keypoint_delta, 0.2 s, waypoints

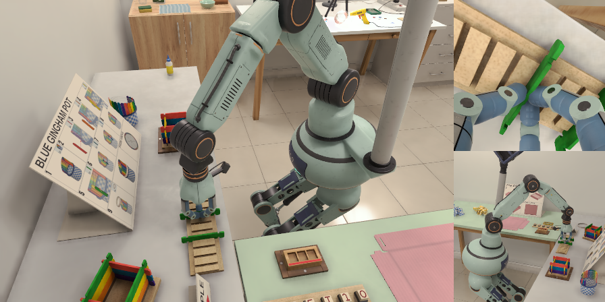R -70 640 480, 0 100 0, 17 0 -99, 1, tips 0 -11 147, 5 4 146, -7 4 146. Base. Camera 674, 0 66 75, 100 -1 0

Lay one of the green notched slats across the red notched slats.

R500495500495500530505500470t500529480i469481470m533481469 B500500500
